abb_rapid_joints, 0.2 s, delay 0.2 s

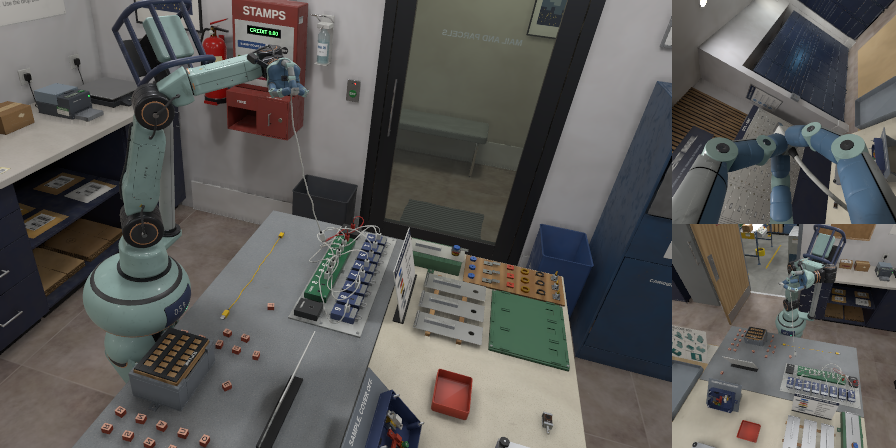R joints -41 1 72 -94 94 -103, 455 35 1645, 58 -82 0, 0 0 -100, 5, tips 0 -5 142, 12 3 144, -13 4 145. Torso joints 315. Base. Camera 882 -1101 2023, -21 82 -53, 95 29 8
MoveAbsJ [-40.7,1.3,72.5,-94.3,94.4,-102.5], vmax, fine, tool0;
g_MoveTo 4.7;
Set_thumb [0.0,-5.0,142.0];
Set_index [12.2,2.9,144.5];
Set_middle [-13.1,3.6,144.6];
Set_torso [314.8];
Set_base [0.0,0.0,0.0];

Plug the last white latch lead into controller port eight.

MoveAbsJ [-40.6,1.6,72.2,-94.3,94.4,-102.6], vmax, fine, tool0;
g_MoveTo 10.4;
Set_thumb [0.0,-0.8,139.9];
Set_index [-19.8,-4.2,121.5];
Set_middle [18.9,-3.5,122.6];
Set_base [0.0,0.1,0.0];
